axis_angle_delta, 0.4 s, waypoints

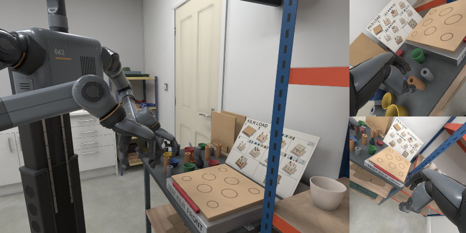R 485 -131 264, 0 0 -100, 70 72 0, 50, tips 17 13 124, 27 80 125, 6 80 125, -13 40 67. L 342 301 102, 0 -1 -100, -87 -50 0, 43, tips 17 -17 124, 26 -76 125, 6 -77 124, -13 -40 67. Base. Camera 783 -541 498, -42 88 -21, 90 43 0

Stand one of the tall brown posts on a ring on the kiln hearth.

right position: 0.0 0.0 0.0; rotation: -0.90 0.43 0.02 0.1; gripper: 5.0; thumb: 0.0 0.0 0.0; index: 0.0 0.0 0.0; middle: 0.0 0.0 0.0; ring: 0.0 0.0 -0.1
left position: -0.1 0.0 -3.2; gripper: 3.4; thumb: 0.0 -0.6 0.0; index: 0.0 0.5 0.0; middle: 0.0 0.5 0.0; ring: 0.0 0.0 -0.1
base: 0.0 0.0 0.0
